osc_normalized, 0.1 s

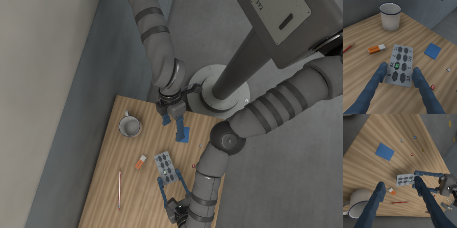R 517 175 184, 17 48 -86, -21 87 45, 71. L 610 337 73, 0 -73 -68, -100 3 -4, 61. Camera 544 231 889, -6 -15 -99, -90 43 -1

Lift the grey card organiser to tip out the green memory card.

[0.082, 0.120, -0.027, 0.195, -0.010, -0.051, 0.32, 0.011, 0.014, 0.097, 0.150, -0.045, -0.024, 0.18]
